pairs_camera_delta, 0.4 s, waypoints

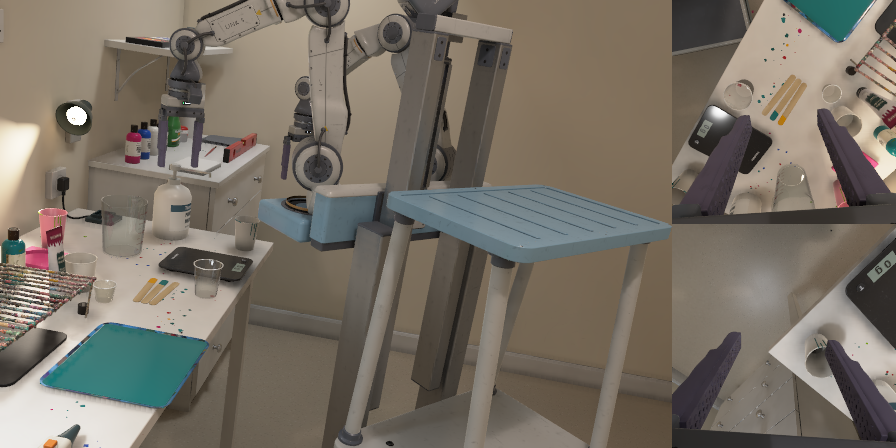R -107 -138 1862, -15 95 28, -84 3 -54, 80. L -337 -134 1409, -14 95 27, -83 4 -56, 62. Camera 1408, 15 -95 -28

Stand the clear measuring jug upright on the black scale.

R: position x=+108 y=-20 z=+124 rotation rx=-3.9 ry=+23.8 rz=+6.9 | L: position x=-78 y=-4 z=+162 rotation rx=-2.2 ry=+17.2 rz=+5.0
